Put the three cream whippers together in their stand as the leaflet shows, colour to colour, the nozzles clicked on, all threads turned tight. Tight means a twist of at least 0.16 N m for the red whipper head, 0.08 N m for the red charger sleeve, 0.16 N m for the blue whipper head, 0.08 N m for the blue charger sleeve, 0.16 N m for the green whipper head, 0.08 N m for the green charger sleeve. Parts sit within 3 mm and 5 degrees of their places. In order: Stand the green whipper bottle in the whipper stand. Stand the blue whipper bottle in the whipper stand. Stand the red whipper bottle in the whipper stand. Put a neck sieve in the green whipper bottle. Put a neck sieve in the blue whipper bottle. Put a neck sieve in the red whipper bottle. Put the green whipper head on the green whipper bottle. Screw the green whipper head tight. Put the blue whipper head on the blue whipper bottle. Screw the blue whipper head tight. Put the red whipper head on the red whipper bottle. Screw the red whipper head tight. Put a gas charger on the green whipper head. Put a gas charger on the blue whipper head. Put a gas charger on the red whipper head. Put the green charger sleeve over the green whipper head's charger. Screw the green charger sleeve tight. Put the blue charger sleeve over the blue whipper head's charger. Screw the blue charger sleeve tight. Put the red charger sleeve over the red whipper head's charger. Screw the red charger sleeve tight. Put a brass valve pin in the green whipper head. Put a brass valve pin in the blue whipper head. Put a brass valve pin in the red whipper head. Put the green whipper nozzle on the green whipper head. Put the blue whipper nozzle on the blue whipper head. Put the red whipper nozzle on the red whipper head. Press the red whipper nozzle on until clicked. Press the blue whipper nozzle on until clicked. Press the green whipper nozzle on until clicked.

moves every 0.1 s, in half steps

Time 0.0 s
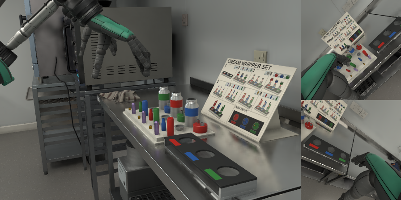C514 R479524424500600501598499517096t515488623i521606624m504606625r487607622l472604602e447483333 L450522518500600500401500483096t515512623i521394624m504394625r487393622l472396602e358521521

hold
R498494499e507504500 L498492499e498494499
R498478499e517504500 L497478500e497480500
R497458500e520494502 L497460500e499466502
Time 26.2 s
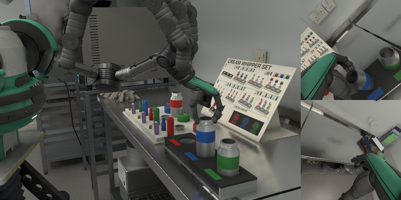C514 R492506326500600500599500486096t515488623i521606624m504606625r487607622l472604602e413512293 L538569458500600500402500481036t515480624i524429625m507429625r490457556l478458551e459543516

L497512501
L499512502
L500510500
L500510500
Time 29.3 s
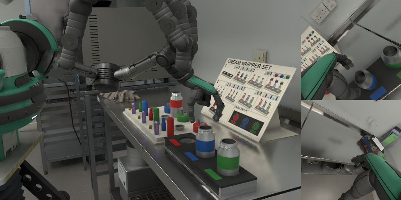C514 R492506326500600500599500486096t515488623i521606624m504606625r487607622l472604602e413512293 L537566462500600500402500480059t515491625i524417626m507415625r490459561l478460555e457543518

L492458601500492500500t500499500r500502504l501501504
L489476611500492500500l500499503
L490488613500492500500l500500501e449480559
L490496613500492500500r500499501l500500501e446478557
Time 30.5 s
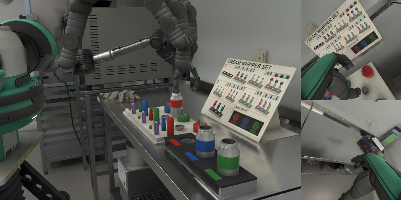C514 R492505326500600500599500486096t515488623i521606624m504606625r487607622l472604602e413512293 L531560529500600500407500464058t515490625i523417626m506416626r490460566l478461560e428531544

L491498611500492500500e468474516
L488498612500492500500
L488498612500490500500
L488500612500490500500
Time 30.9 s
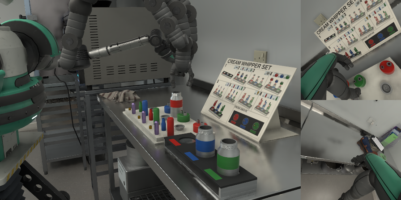C514 R492505326500600500599500486096t515488623i521606624m504606625r487607622l472604602e413512293 L529559551500600500409500458058t515490625i523417626m506416626r490460566l478461560e423527546

L490502613500490500500
L492508610500492500500
L491518603501492498500
L492530585503494499500
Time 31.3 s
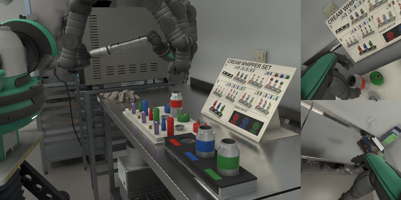C514 R492505326500600500599500486096t515488623i521606624m504606625r487607622l472604602e413512293 L527561573500600499412500453058t515490625i523417626m506416626r490460566l478461560e424526546

L493538553
L498534524
hold
L500506500
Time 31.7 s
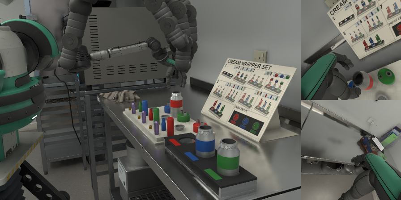C514 R492505326500600500599500486096t515488623i521606624m504606625r487607622l472604602e413512293 L526567581500600500412500452058t515490625i523417626m506416626r490460566l478461560e424528546

hold
hold
L501516498
L503534499
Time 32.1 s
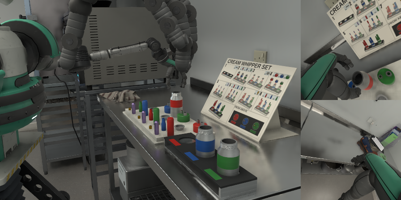C514 R492505326500600500599500486096t515488623i521606624m504606625r487607622l472604602e413512293 L526568581500600500412500452058t515490625i523417626m506416626r490460566l478461560e424528546

L503542499
L500536500
L500522500
hold
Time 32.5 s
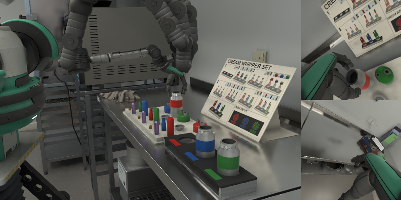C514 R492505326500600500599500486096t515488623i521606624m504606625r487607622l472604602e413512293 L527575581500600500412500452058t515490625i523417626m506416626r490460566l478461560e424530546

L500500500
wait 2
Lt500495500i500505500m500505500
hold
Lm500505500
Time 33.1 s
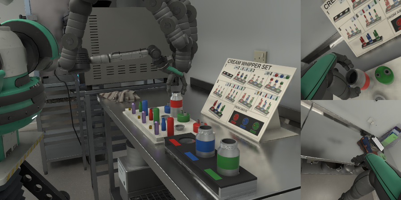C514 R492505326500600500599500486096t515488623i521606624m504606625r487607622l472604602e413512293 L527575581500600500412500452051t515487625i523420626m506420626r490460566l478461560e424530546

Lt500496500i500505500m500505500
Lt499496500i500505500m500505500
Lt499496500i500506500m500505500
Lt500496500i500506500m500506500
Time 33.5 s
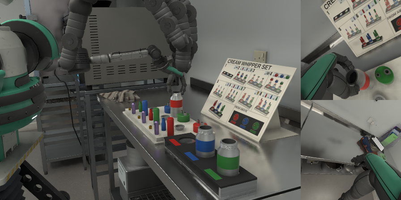C514 R492505326500600500599500486096t515488623i521606624m504606625r487607622l472604602e413512293 L527575581500600500412500452042t515482625i523426626m506425626r490460566l478461560e424530546

Lt500496500i500506500m500500499
Lt501494499i500503499m500503499
L498496499t502479495i499509498m500509497r500500498l501499498
L500472500t503467490i498516496m500516495r500500497
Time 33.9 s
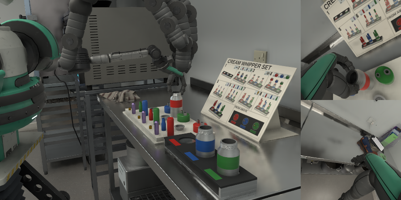C514 R492505326500600500599500486096t515488623i521606624m504606625r487607622l472604602e413512293 L527575581500600500412500452038t515480624i524428626m506427625r490460565l479461559e424530546

L500442500t503464488i498518495m500518494l501500497
L500408500t503464487i498520494m499520493r500500497l501500497
L498392495r500500497
L499394472500502500500t503464487l500500498
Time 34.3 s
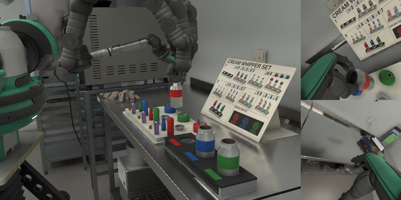C514 R492505326500600500599500486096t515488623i521606624m504606625r487607622l472604602e413512293 L527560581500600500412500452036t515479624i524429625m506428625r490460561l479460556e425527546

L502412444r500500497l500500498
L500450413500504500500e490484506
L499482394500506500500r500499497l500499498
L499504383499506502500
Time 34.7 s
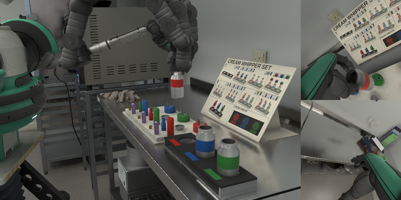C514 R492505326500600500599500486096t515488623i521606624m504606625r487607622l472604602e413512293 L527549565500600501411501454036t515479624i524429625m505428625r490460559l479460553e424524547

L501508384497506501500
L502508382497506501500r500499499l500499498
L501508384500506500500
L502508382500506500500
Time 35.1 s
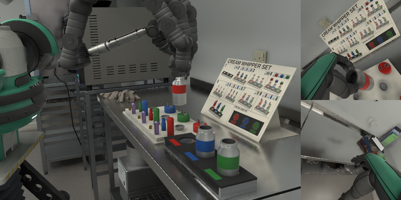C514 R492506326500600500599500486096t515488623i521606624m504606625r487607622l472604602e413512293 L527551542500600500409500458036t515479624i524429625m505428625r490459557l478459551e424526546

L501506384497506501500r500499499
L501506384497506501500
L501506384500506500500e540516481
L502508382500506500500
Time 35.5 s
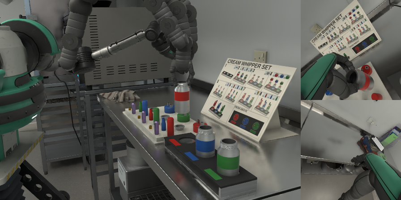C514 R492505326500600500599500486096t515488623i521606624m504606625r487607622l472604602e413512293 L527553518500600500408500461036t515479624i524429625m505428625r490458556l478459551e430530543

L501506384500506500500
L501508384499506502500
L501510388499506502500
L500528409
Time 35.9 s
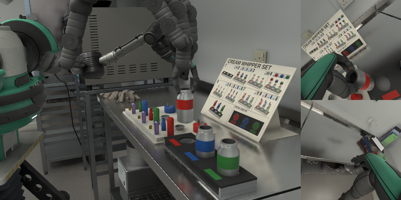C514 R492505326500600500599500486096t515488623i521606624m504606625r487607622l472604602e413512293 L527554495500600500406499465036t515479624i524429625m505428625r490458556l478459551e441535537

L500544434500504500500
L499550465
L499546486
L498528499
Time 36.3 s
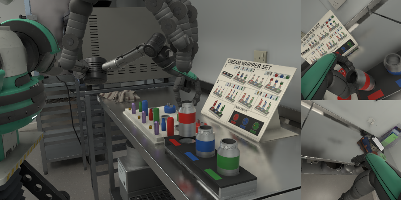C514 R492506326500600500599500486096t515488623i521606624m504606625r487607622l472604602e413512293 L527563486500600500406500467036t515479624i524429625m505428625r490458556l478459551e443539533

hold
hold
hold
hold
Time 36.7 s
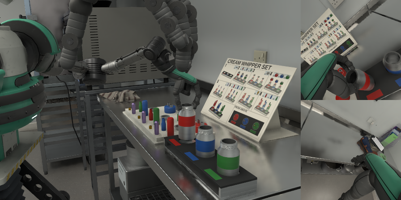C514 R492506326500600500599500486096t515488623i521606624m504606625r487607622l472604602e413512293 L527565486499600500406499467036t515479624i524429625m505428625r490458556l478459551e443540533

L500500500
L502504501
L502510501
L500512500
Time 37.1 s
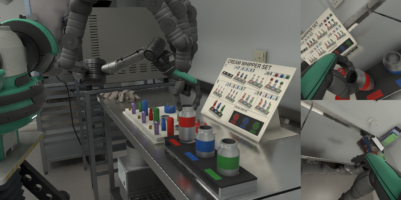C514 R492505326500600500599500486096t515488623i521606624m504606625r487607622l472604602e413512293 L527566486500600500406500467036t515479624i524429625m505428625r490458556l478459551e442540533

L500512500t502464487r499499499
L500510500
L500510500
L498510499
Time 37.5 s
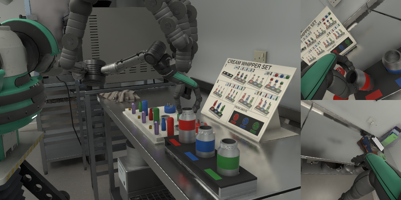C514 R492506326500600500599500486096t515488623i521606624m504606625r487607622l472604602e413512293 L527569486499600500406499467036t515479624i524429625m505428625r490457556l478459551e442541533

L500510500
L500510500
L499510502
L497510501
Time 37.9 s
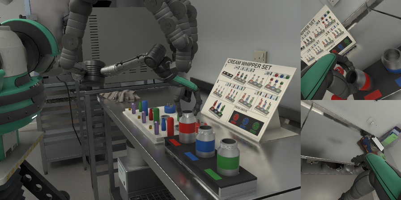C514 R492506326500600500599500486096t515488623i521606624m504606625r487607622l472604602e413512293 L527571486500600500406499467036t515479624i524429625m505428625r490457556l478459551e441542533

L498510499
L498510499
L500510500
L500510500501500498500
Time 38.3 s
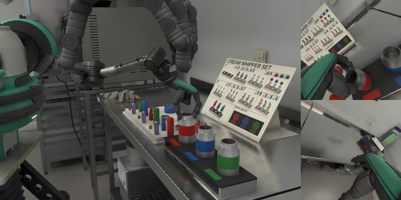C514 R492506326500600500599500486096t515488623i521606624m504606625r487607622l472604602e413512293 L527574486499600500406499467036t515479624i524429625m505428625r490457556l478459551e441542534

L500512500
L498512499
hold
L500498500
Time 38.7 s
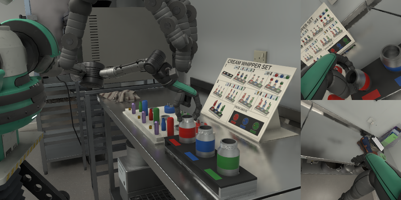C514 R492505326500600500599500486096t515488623i521606624m504606625r487607622l472604602e413512293 L527575486501600500406500467035t515479624i524429625m505427625r490457556l478459551e440543533

hold
hold
hold
hold
hold
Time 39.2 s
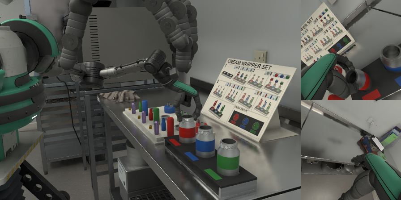C514 R492506326500600500599500486096t515488623i521606624m504606625r487607622l472604602e413512293 L527575486500600500406500467036t515479624i524429625m505428625r490457556l478459551e440543533

Lt503465488m500518494
L497500501t501483496i498509498m501509498
Lt500501500i500499500m500501500
Lm500499500
L500500500t500501500i500498500m499498500
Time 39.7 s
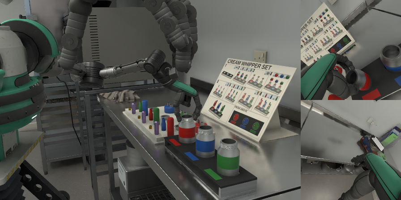C514 R492505326500600500599500486096t515488623i521606624m504606625r487607622l472604602e413512293 L527575486500600500406500467040t515482625i524427625m506426626r490457556l478459551e440543534

Lt500501500i500498500m500498500
L500496500t500502500i500497500m500497500
L499474502t500509500i500491500m500492500r500501502l501502502
L499450506i500489500m500491500r500502506l501502505
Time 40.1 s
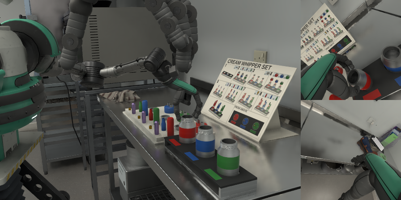C514 R492506326500600500599500486096t515488623i521606624m504606625r487607622l472604602e413512293 L527572486500600500406500467051t515486625i524421626m506420626r490458557l478460552e440543534

L499440531500496500500t500506500i500493500m501494500r500501505l500501504
L498452561500494500500r500501503l500501503
L495488587500492500500r501502504l500500502
L495522600500490500500
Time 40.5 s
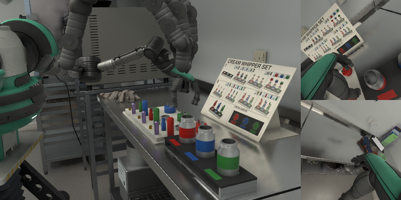C514 R492506326500600500599500486096t515488623i521606624m504606625r487607622l472604602e413512293 L527566499500600500407500463059t515490625i524416626m506416626r490460563l478461556e437538537

L493544606499490502500r500501503l501500502
L493546606500490500500t500499500r500500502
L494546605500490500500l500500502
L494548602500490500500r500499501l500500502
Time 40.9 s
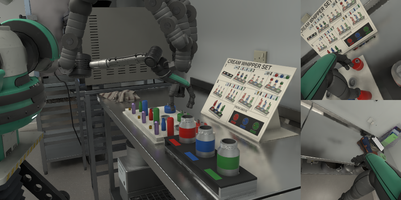C514 R492505326500600500599500486096t515488623i521606624m504606625r487607622l472604602e413512293 L526576520500600500410499456058t515490625i524416626m507416626r490461565l479461558e426535543

L497556592500492500500e466480516
L496564578500492500500
L497562551
L498552524
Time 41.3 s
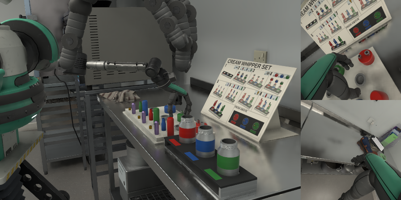C514 R492505326500600500599500486096t515488623i521606624m504606625r487607622l472604602e413512293 L525588534499600499412499453058t515490625i524416626m507416626r490460566l479461559e421533546

L500530504
hold
hold
hold
hold
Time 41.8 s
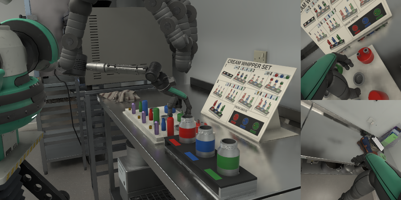C514 R492505326500600500599500486096t515488623i521606624m504606625r487607622l472604602e413512293 L525590534500600499412499452058t515490625i524416626m507416626r490460566l479461559e421534545

L500502500t500499500i499501500m500501500
L500506500t501490499i499505500m500505499r500500499l500500499
L500510500t500498500i500502500m500503500r500500501l501500500
L500512500t501491499i500505500m500505499r499500500
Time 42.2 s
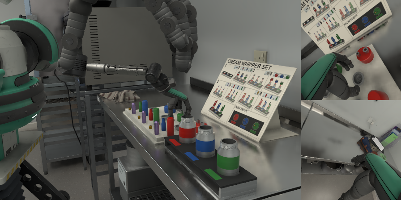C514 R492505326500600500599500486096t515488623i521606624m504606625r487607622l472604602e413512293 L525592534499600499412499452050t515485624i524419626m506420625r490460566l479461559e421534545

L501512498t500503500i501500500m500499500r500500501l500500501
L501512498i500499500m500499500
L500512500501500498500i500499500
L500512500
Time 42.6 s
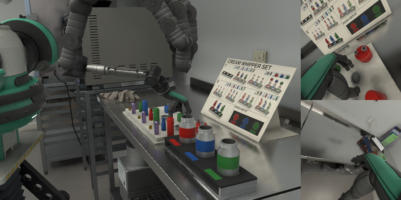C514 R492505326500600500599500486096t515488623i521606624m504606625r487607622l472604602e413512293 L525594534500600500412500453052t515487624i524419626m507419625r490460566l478461560e421535545

L500510500
L500512500
L500512500
L500512500
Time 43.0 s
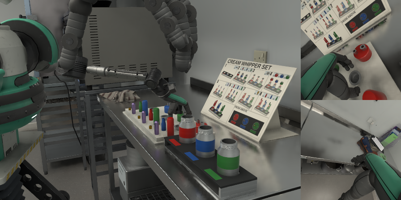C514 R492505326500600500599500486096t515488623i521606624m504606625r487607622l472604602e413512293 L525597533500600500412500453052t515487624i524420626m507419625r490460566l478461560e421536545

L500512500
L500512500
L500512500
L500510500
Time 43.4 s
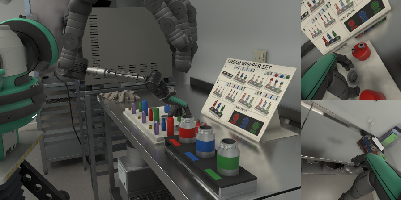C514 R492505326500600500599500486096t515488623i521606624m504606625r487607622l472604602e413512293 L525599534500600500412500452052t515487624i524420626m507419625r490460566l478461560e421537544

L500512500
L500512500
L500512500
L500512500
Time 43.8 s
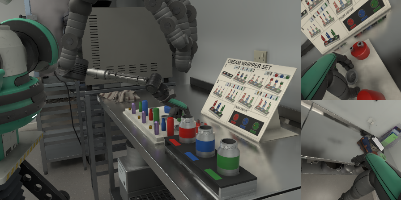C514 R492505326500600500599500486096t515488623i521606624m504606625r487607622l472604602e413512293 L525601534500600500412500452053t515487624i524420626m506419625r490460566l478461560e421538544

L500500500
hold
hold
hold
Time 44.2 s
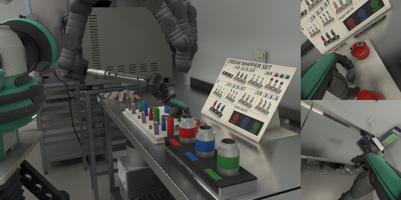C514 R492505326500600500599500486096t515488623i521606624m504606625r487607622l472604602e413512293 L525601534500600500412500453053t515487624i524419626m506419625r490460566l478461560e421538544

Li500499500
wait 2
L498494499
L498488499
L500488500
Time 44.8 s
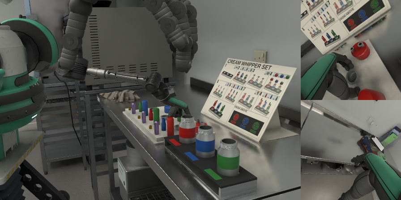C514 R492505326500600500599500486096t515488623i521606624m504606625r487607622l472604602e413512293 L525600533500600500412500452053t515487624i524419626m506419625r490460566l478461560e421538544

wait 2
L500498500
hold
Lt500495500i500505500m500505500
Li500510500
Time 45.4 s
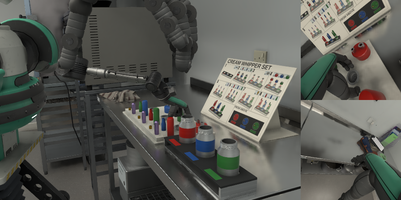C514 R492505326500600500599500486096t515488623i521606624m504606625r487607622l472604602e413512293 L525599533500600500412500452049t515485624i524421626m506422625r490460566l478461560e421537544

Lt500495500i500505500m500505500
Lt500496500i500506500m500505500
Lt500496500m500505500
hold
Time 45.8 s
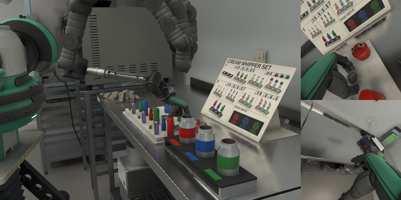C514 R492505326500600500599500486096t515488623i521606624m504606625r487607622l472604602e413512293 L525599533500600500412500452038t515481624i524428626m506427625r490460566l478461560e421537544

Lt499500500m500501500
Lt500496499i500502499m500501499r500500498l501500498
Lr500500497
Lt501495500i500503500m500502500l501500497
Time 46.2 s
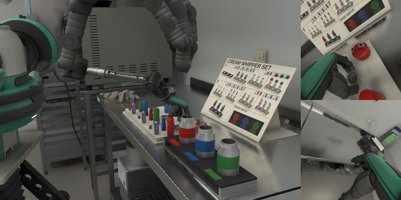C514 R492505326500600500599500486096t515488623i521606624m504606625r487607622l472604602e413512293 L525599533500600500412500452037t515481624i524429625m506427625r490460564l479461558e421537544

Lr500500497
Li499503500m500503500l500499498
L500488500r500499498
L500462500
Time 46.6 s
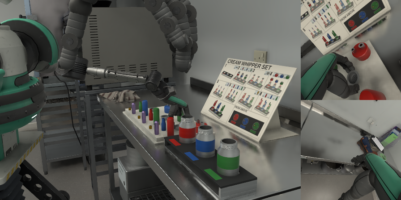C514 R492505326500600500599500486096t515488623i521606624m504606625r487607622l472604602e413512293 L525598533500600500412500453037t516481625i524429626m506428626r490460562l479460556e421537544

L501430494
L504404484
L506398464499502502500
L513400443499506502500
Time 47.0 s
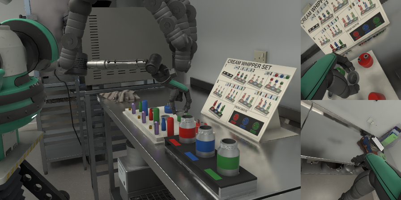C514 R492505326500600500599500486096t515488623i521606624m504606625r487607622l472604602e413512293 L526580529500600500412500453037t516481625i523430626m506428626r490459561l479460556e422533545

L518418423500510500500
L521436409500514500500
L522454398500516500500
L524466392499516502500
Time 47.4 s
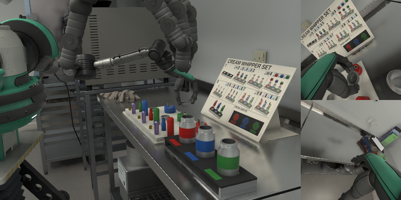C514 R492505326500600500599500486096t515488623i521606624m504606625r487607622l472604602e413512293 L530567510500600500408500462037t516481625i523430626m506428626r490459561l479460556e431536541

L524474387500514500500e566516459
L525478386500514500500
L524480387500514500500
L524480387500514500500
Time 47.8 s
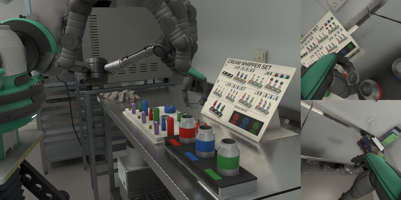C514 R492505326500600500599500486096t515488623i521606624m504606625r487607622l472604602e413512293 L535563488500600500404500471037t516481625i523430626m506428626r490459561l479460556e445539532

L524478387500514500500t499495499i500501500r499500499l500500499
L524476387498514499500
L524478387498514499500
L524478387500514500500e559486432
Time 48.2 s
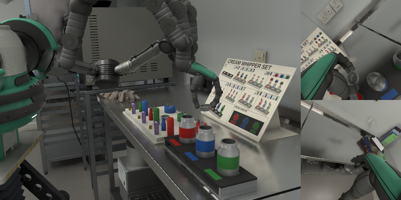C514 R492506326500600500599500486096t515488623i521606624m504606625r487607622l472604602e413512293 L540559465500600500402500481037t515480624i524429626m506428626r490459561l478460555e457540519

L524480387500516500500
L526482388500516500500
L525490390498516499500
L521500397498516499500
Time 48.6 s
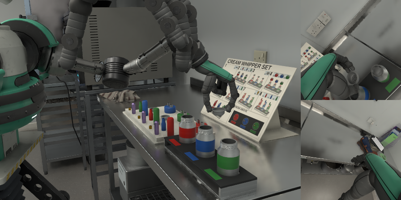C514 R492505326500600500599500486096t515488623i521606624m504606625r487607622l472604602e413512293 L545556442500600500400500491037t515480624i524429626m506428626r490459561l478460555e468537504

L517516411498514499500
L515536433
L510550457
L504554481
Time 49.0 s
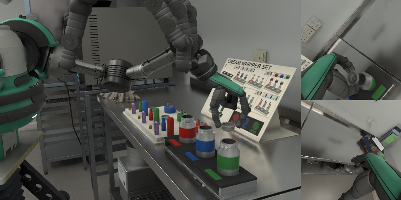C514 R492506326500600500599500486096t515488623i521606624m504606625r487607622l472604602e413512293 L548563430500600500400500496036t515480624i524429626m506428626r490459561l478460555e471539493

L500540496
L498522499
hold
Lt501496499i500502499r500499500
